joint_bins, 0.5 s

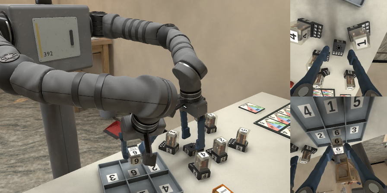R joints 79 7 -75 40 -131 134 12, 592 -60 86, -45 22 -87, -45 -89 0, 34. L joints 86 19 -97 66 -132 104 -93, 655 156 51, 5 17 -98, -95 31 0, 58. Camera 973 -427 476, -63 68 -39, 73 69 1

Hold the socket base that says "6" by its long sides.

128 128 128 128 128 128 128 49 118 128 134 124 121 124 128 118
